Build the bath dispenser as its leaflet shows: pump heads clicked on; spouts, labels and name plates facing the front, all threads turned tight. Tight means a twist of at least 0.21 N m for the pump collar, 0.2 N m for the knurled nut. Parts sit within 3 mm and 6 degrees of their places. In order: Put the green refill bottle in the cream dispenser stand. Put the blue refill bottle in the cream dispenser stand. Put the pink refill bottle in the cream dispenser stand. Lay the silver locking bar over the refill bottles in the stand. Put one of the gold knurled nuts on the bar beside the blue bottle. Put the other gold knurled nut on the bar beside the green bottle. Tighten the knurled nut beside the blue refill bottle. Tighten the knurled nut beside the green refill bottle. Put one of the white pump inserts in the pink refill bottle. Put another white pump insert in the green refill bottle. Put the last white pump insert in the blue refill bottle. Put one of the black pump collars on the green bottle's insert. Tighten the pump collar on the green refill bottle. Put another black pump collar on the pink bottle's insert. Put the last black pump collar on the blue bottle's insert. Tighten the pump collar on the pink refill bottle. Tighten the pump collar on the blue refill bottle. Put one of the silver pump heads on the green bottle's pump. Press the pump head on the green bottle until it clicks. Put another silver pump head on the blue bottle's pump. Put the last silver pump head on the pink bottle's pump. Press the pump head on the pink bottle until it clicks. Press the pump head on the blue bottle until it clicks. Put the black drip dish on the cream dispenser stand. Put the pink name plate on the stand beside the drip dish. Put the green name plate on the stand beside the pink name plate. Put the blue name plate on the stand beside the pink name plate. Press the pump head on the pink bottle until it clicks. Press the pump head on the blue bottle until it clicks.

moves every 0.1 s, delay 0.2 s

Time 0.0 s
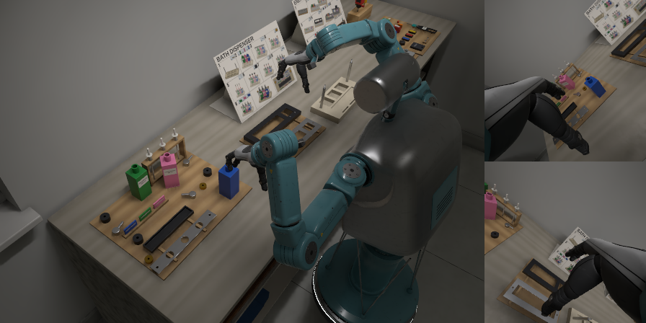C546 R544699541500600500428500569096t515488623i521606624m504606625e616671569 L505708442500600500572500431096t515512623i521394624m504394625e534721392

hold
R500498500 L500498500
R501492499e500495499 L501493499e501493499
R502485498e501489497 L502486499e503486497
R502479498501500501500e503483495 L502479498e501480498
R501475499e503481494 L501475499501500501500e498477501
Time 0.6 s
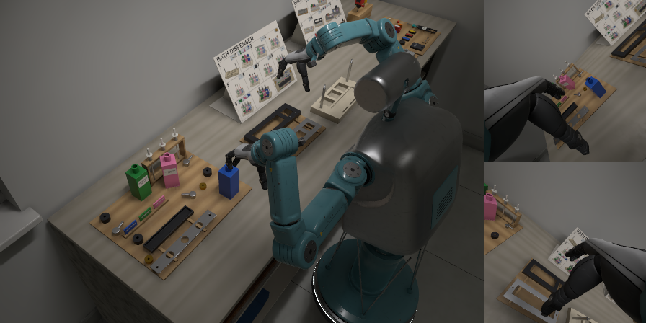C546 R544696541500600500428500569096t515488623i521606624m504606625e616670569 L505706442500600500572500431096t515512623i521394624m504394625e534720393

R500472500e503479492 L500473500e498475500
R500475500e504480493 L500475500500500500500e500475499
R500479500e504481495 L500479500e501477499
R500481500e503481495 L500480500e501479499
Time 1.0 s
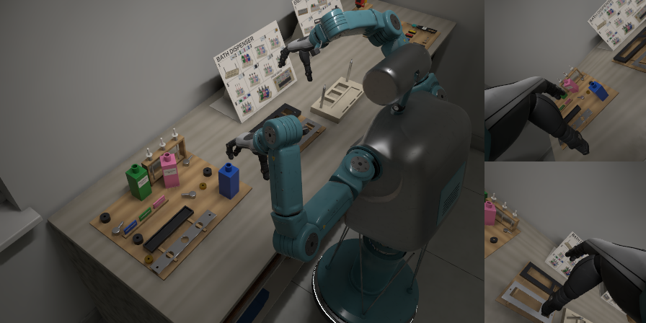C546 R544685540499600501428499569096t515488623i521606624m504606625e617662566 L505694442499600501572502431096t515512623i521394624m504394625e534711392

R500480500e503481495 L500479500e501479499
R500479500e503481495 L500479500e500479499
R499479501e503481495 L500479501e500479500
R499480501e503481495 L499480501e500480500
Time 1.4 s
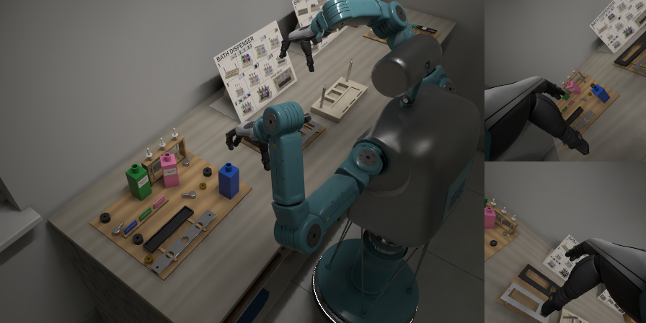C546 R544676540499600501428499569096t515488623i521606624m504606625e619654563 L505685442499600501572501431096t515512623i521394624m504394625e534701392

R500481500e503482495 L499481500e500480500
R499482500e502483496 L499481500e500481500
R499482501e502483496 L499482501e500480500
R499484501e502483497 L499483501e502481498
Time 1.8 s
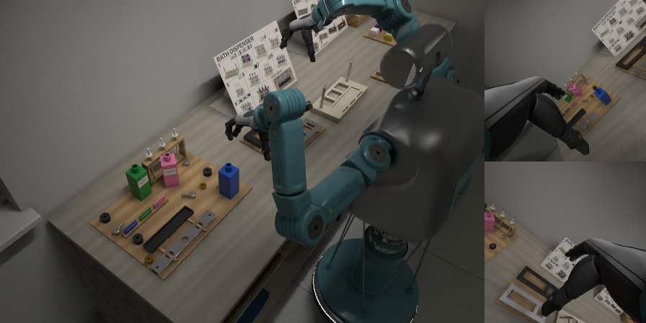C546 R544667540499600501428499569096t515488623i521606624m504606625e620646561 L505677442500600501572501431096t515512623i521394624m504394625e534692392

R499488501499500499500e501485499 L499488501e504483496
R499495501e500491500 L499494501499500500500
hold
R499501501
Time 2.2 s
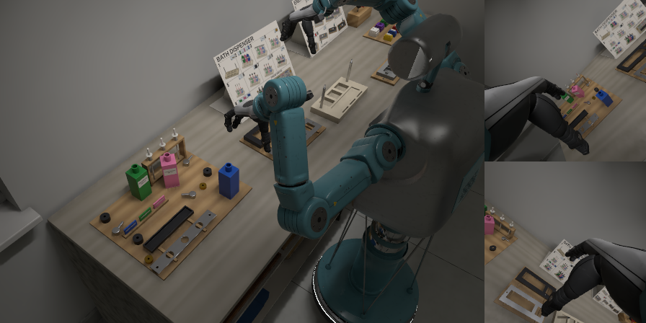C546 R544661541500600500428500569096t515488623i521606624m504606625e621639560 L505670442499600501572501431096t515512623i521394624m504394625e535684391

hold
hold
hold
B499503500
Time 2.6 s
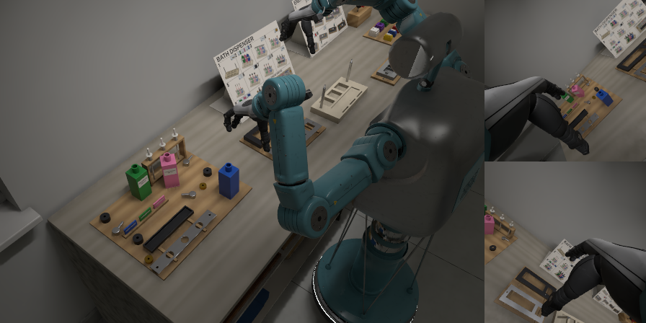C546 R543662541500600500428500569096t515488623i521606624m504606625e621639560 L504671443500600500572500431096t515512623i521394624m504394625e535683391

B498511499
B497521497
B496530496
B495539495
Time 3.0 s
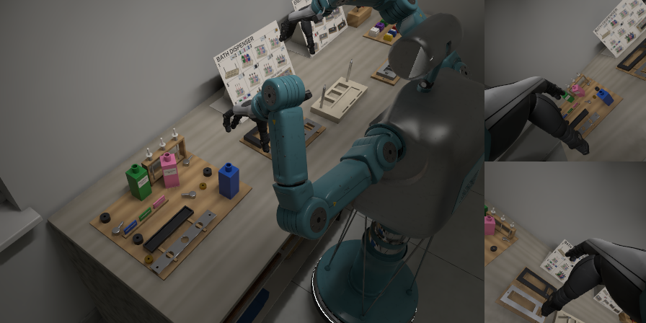C546 R542662539500600500428500569096t515488623i521606624m504606625e620638558 L503670441499600500572500431096t515512623i521394624m504394625e534683389

B494547494
B492553493
B491558492
B491563492
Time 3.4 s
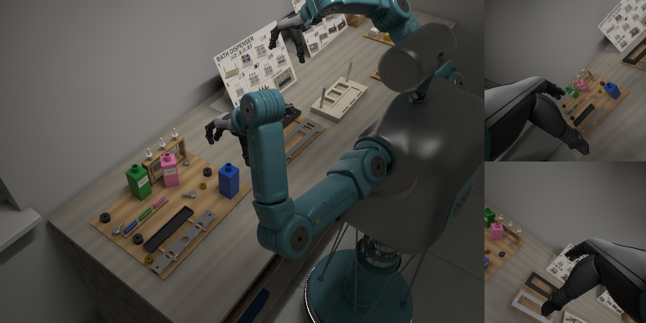C546 R532662525500600500429500570096t515488623i521606624m504606625e611638545 L491671428499600500571500430096t515512623i521394624m504394625e522683378

B491565491
B491566491
B491565491
B492564492
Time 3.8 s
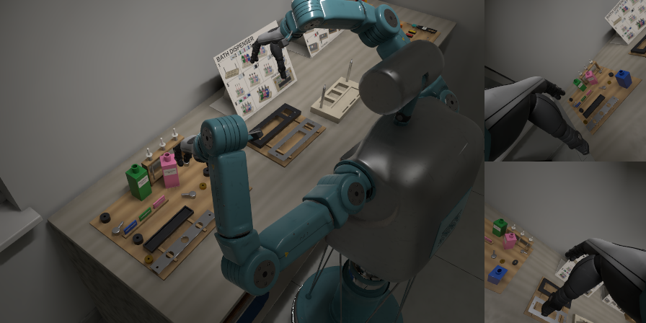C546 R517662505500600500431500572096t515488623i521606624m504606625e597638523 L473671408500600500569500428096t515512623i521394624m504394625e504683358

B492560492
B492556493
B493550494
B494542494
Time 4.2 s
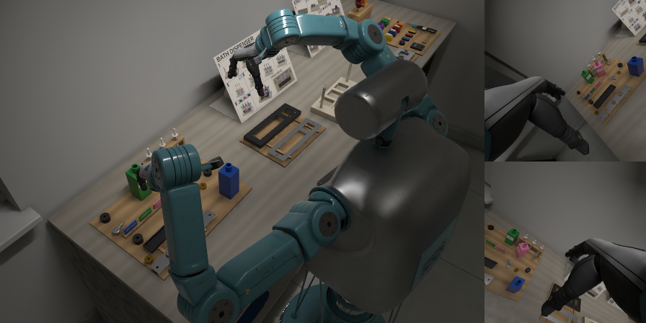C546 R501662485500600500433500574096t515488623i521606624m504606625e581638501 L455671390500600500567500426096t515512623i521394624m504394625e484683339

B495534495
B496526497
B498516498
B499506499
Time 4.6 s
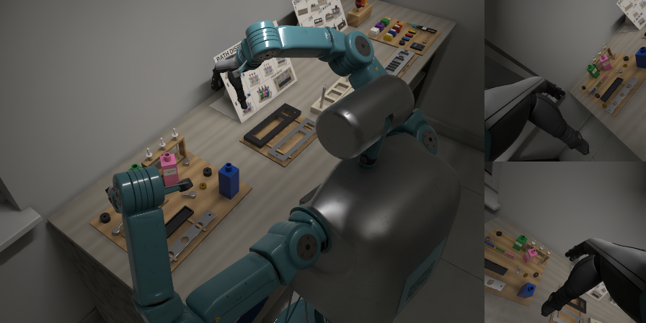C546 R491662473500600500434500575096t515488623i521606624m504606625e570638486 L443671378500600500566500425096t515512623i521394624m504394625e470683326

L502499502500500500500
hold
hold
hold
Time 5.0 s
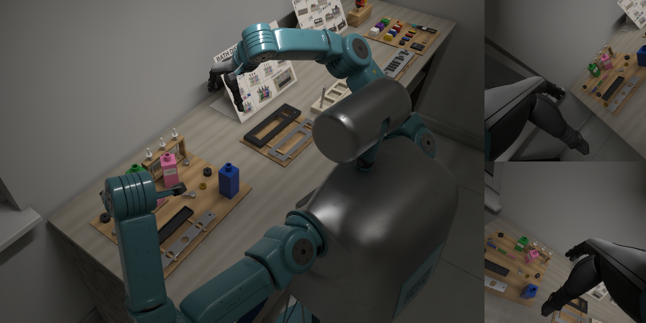C546 R489662471500600500434500575096t515488623i521606624m504606625e568638483 L442671377500600500566500425096t515512623i521394624m504394625e467683323

hold
hold
hold
hold
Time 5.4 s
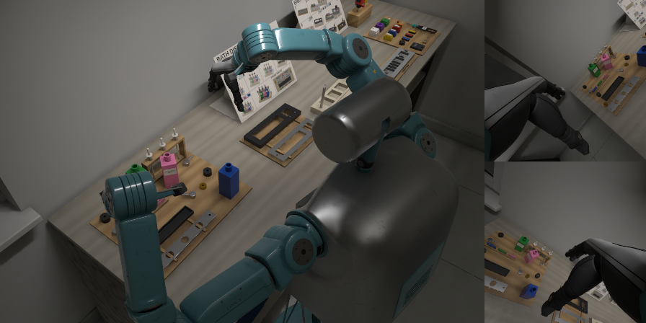C546 R489662471500600500434500575096t515488623i521606624m504606625e568638483 L442671377500600500566500425096t515512623i521394624m504394625e467683323

Li501500500m501500500
Li502500500
Lm502500500
Li502500500
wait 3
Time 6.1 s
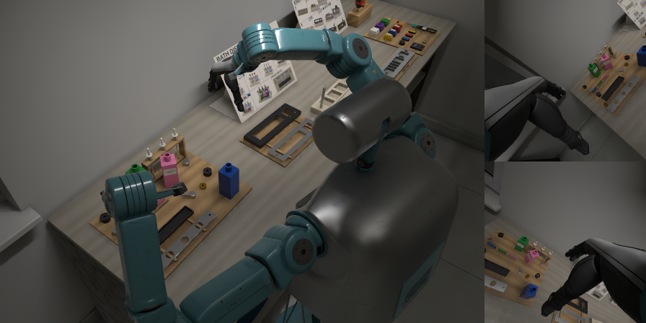C546 R489662471500600500434500575096t515488623i521606624m504606625e568638483 L442671377500600500566500425096t515512623i524395624m506394625e467683323

hold
hold
Ri501500500m501500500
Ri502500500
Rm502500500
hold
hold
Ri501500500
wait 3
L499501500
L497502499501499499500
L496503499
L494504498502498498500
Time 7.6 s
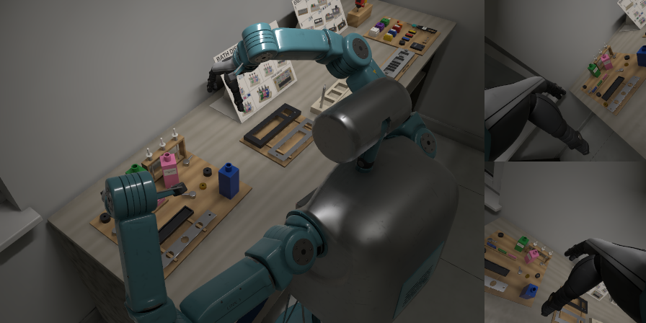C546 R489662471500600500434500575096t515488623i524605624m506606625e568638483 L441671377500600500566501425096t515512623i524395624m506394625e467684323

L493506498503497498500
L491507498503497497500
Re500500500 L490509498503498497500e500508500
L489510499503497496500e500510500
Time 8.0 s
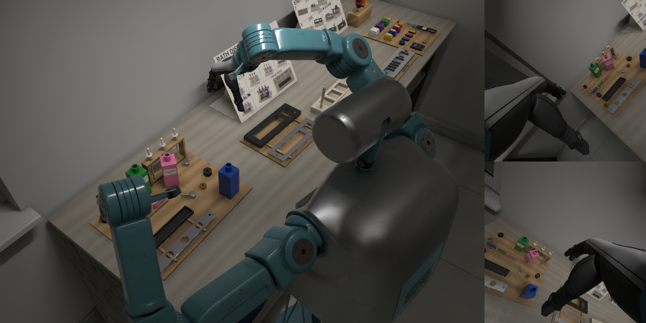C546 R489662471500600500434500575096t515488623i524605624m506606625e568638483 L439673376502600503568501427096t515512623i524395624m506394625e468685322

Re500500500 L488511500504497496500e500511500
L486514500504497495500e501511500
L485516501505497495500e500513501
L485519503505497495500e500515502
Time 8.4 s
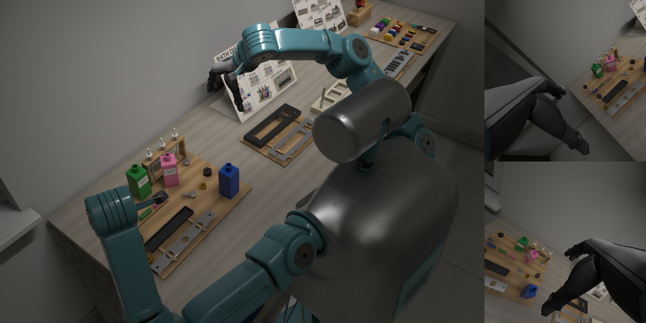C546 R489662471500600500434500575096t515488623i524605624m506606625e568639483 L435677376508599508571500430096t515512623i524395624m506394625e468689322

L484520505505497495500e498515504
L484520508506498495500e497516506
L484524511506499494500e496518508
L483525516505499494500e495517510
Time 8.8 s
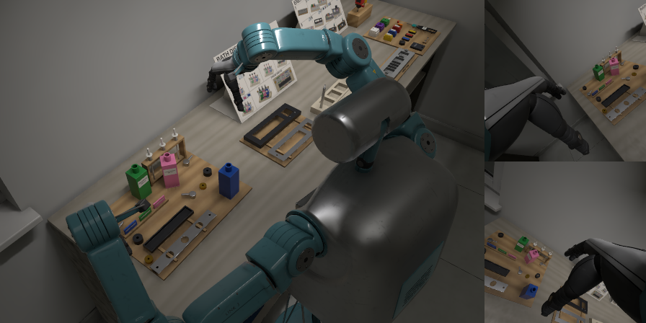C546 R489662471500600500434500575096t515488623i524605624m506606625e568638483 L428684378515598516574499433096t515512623i524395624m506394625e468695322

L484525519505500494500e494516512
L486525523504501495500e493516514
L487525528504501495500e492516517
L488524532504502495500e491514519
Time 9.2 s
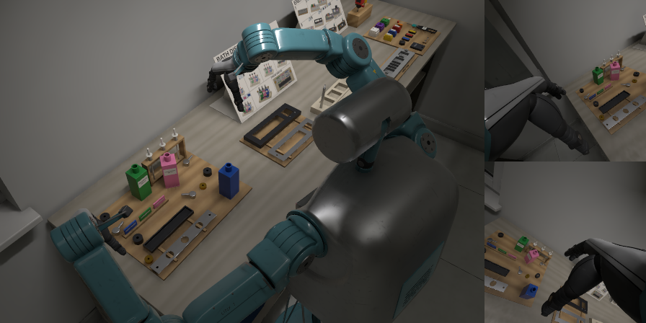C546 R489662471500600500434500575096t515488623i524605624m506606625e568638483 L422694384524594524574498433096t515512623i524395624m506394625e466702326

L490523536503503496500e490512521
L492522540502504497500e489511524
L494519543502505498500e488508526
L496516545501505499500
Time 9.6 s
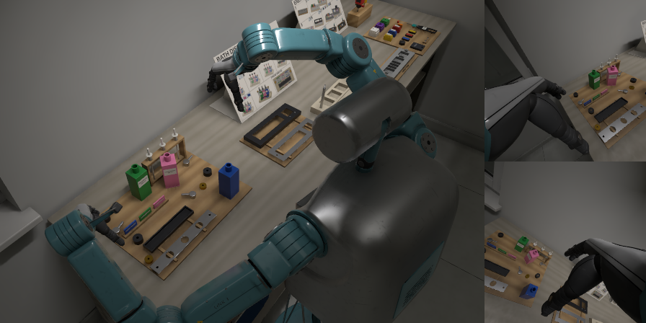C546 R489662471500600500434500575096t515488623i524605624m506606625e568638483 L417704398532591527572496431096t515512623i524395624m506394625e462707334

L498513546500505500500e489501526
L500510546499506502500e489498527
L502508545498506503500e490495527
L503506544498506504500e491493525
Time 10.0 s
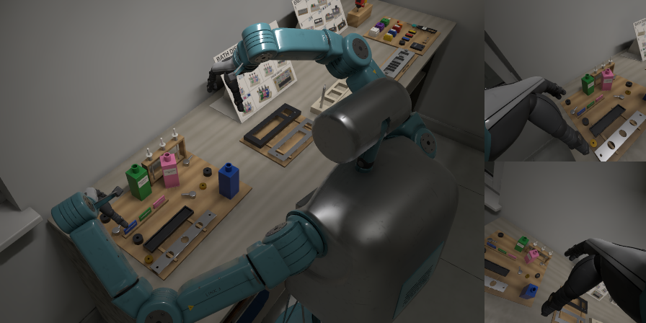C546 R489662471500600500434500575096t515488623i524605624m506606625e568638483 L416711417536590525566495425096t515512623i524395624m506394625e457709346

L504503542498506505500e491490525
L503501540497505506500e492488524
L503499537497505507500e493485523
L503498533496504507500e494484521
